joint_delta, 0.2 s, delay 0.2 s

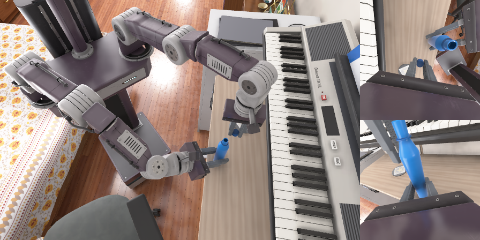R joints -19 75 51 82 48 66, 606 197 54, 23 85 -47, 96 -26 0, 32. L joints 8 67 18 0 94 123, 585 264 122, 1 0 -100, -75 -66 0, 20. Torso joints 717. Camera 749 -58 762, -42 27 -87, 58 81 -3

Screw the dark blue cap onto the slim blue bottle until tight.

R500500500500500500490 L501503475500525501480
